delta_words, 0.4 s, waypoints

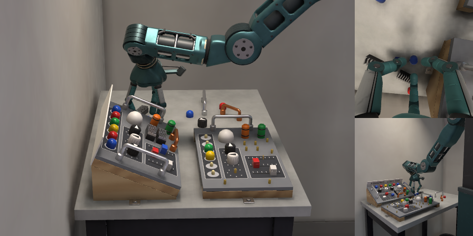R -75 643 1509, 0 100 0, -32 0 -95, 37, tips 0 -27 152, 23 13 152, -24 14 152. Base. Camera 1546, 0 40 92, 100 -1 0

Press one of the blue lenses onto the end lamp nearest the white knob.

R right 1 down 8 close 3t500502500i499499500m502499500 B500500500
